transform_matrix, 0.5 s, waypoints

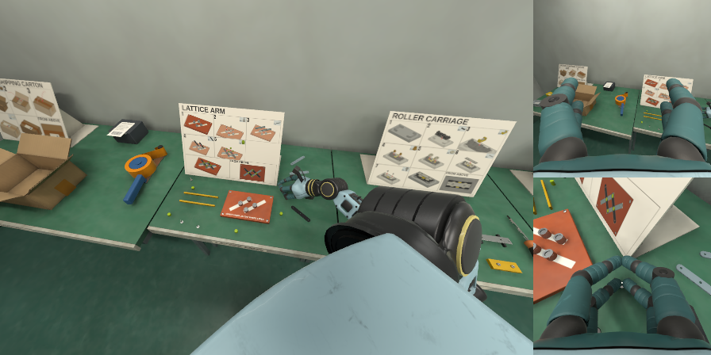R 401 -365 40, 76 20 -61, 25 -97 0, 0, tips 19 -7 131, 19 6 131, -19 8 131, -19 -9 131. L 376 375 540, 84 -55 -7, -55 -84 -1, 112, tips 19 66 131, 19 -66 131, -19 -66 131, -19 66 131. Base. Head -38 51. Camera 110 -47 628, 49 -39 -78, -62 -78 0
right matrix: 0.593 0.254 0.764 0.401 0.155 -0.967 0.200 -0.365 0.790 0.000 -0.613 0.040; gripper: 0.000; thumb: 0.019 -0.007 0.131; index: 0.019 0.006 0.131; middle: -0.019 0.008 0.131; ring: -0.019 -0.009 0.131
left matrix: 0.052 -0.547 0.835 0.376 -0.049 -0.837 -0.545 0.375 0.997 -0.012 -0.071 0.540; gripper: 0.112; thumb: 0.019 0.066 0.131; index: 0.019 -0.066 0.131; middle: -0.019 -0.066 0.131; ring: -0.019 0.066 0.131
base: 0.000 0.000 0.000
head: -0.670 0.892

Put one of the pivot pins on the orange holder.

right matrix: 0.534 0.485 0.693 0.446 0.296 -0.875 0.384 -0.232 0.792 0.000 -0.611 0.086; thumb: 0.019 -0.004 0.130; index: 0.019 0.002 0.129; middle: -0.019 0.002 0.129; ring: -0.019 -0.003 0.129
left matrix: 0.052 -0.547 0.835 0.377 -0.049 -0.837 -0.545 0.376 0.997 -0.013 -0.070 0.540
